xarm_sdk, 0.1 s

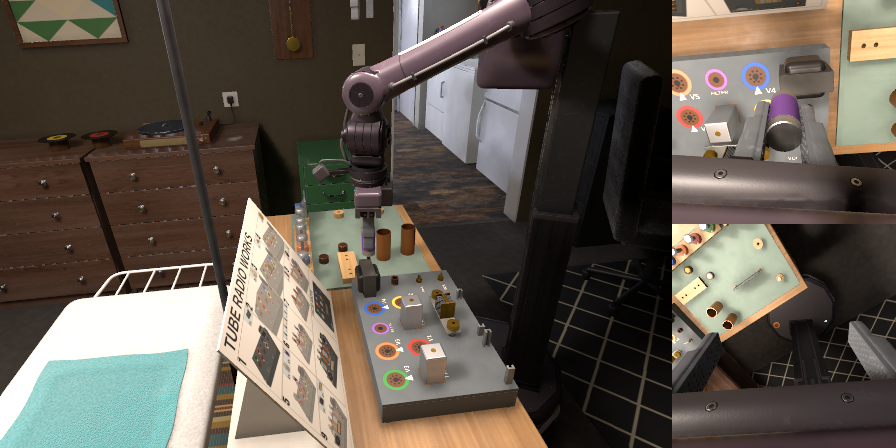R 436 88 574, 0 0 -100, 0 -100 0, 110. L 268 568 186, 0 0 -100, 31 -95 0, 24. Base. Camera 41 1250 595, 35 -81 -46, -93 -38 -5
right.set_servo_cartesian([435.9, 87.9, 574.0, 179.9, 0.1, 0.1])
right.set_gripper_position(850)
left.set_servo_cartesian([267.7, 568.3, 185.6, 179.8, 0.1, 18.3])
left.set_gripper_position(189)
base.move(0.0, 0.0, 0.0)

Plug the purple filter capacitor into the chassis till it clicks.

right.set_servo_cartesian([435.9, 88.1, 574.0, 179.9, 0.1, 0.1])
left.set_servo_cartesian([237.6, 619.4, 179.3, 180.0, 0.0, 18.4])
left.set_gripper_position(0)
base.move(0.1, 0.2, 0.0)
